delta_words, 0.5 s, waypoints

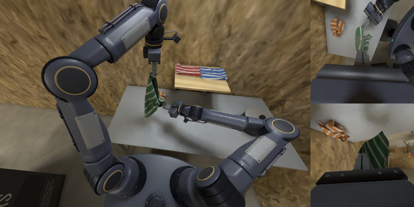R 67 587 428, -69 48 54, -59 5 -80, 2. L -4 303 431, 0 100 0, 1 0 -100, 3. Base. Head 8 52. Camera 791, 0 79 61, 100 0 0

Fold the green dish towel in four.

R right 18 up 8 near 4 tipnear 2 ccw 3 tipright 5 open 1 L left 6 down 6 away 4 cw 20 close 2 B500500500 E499500
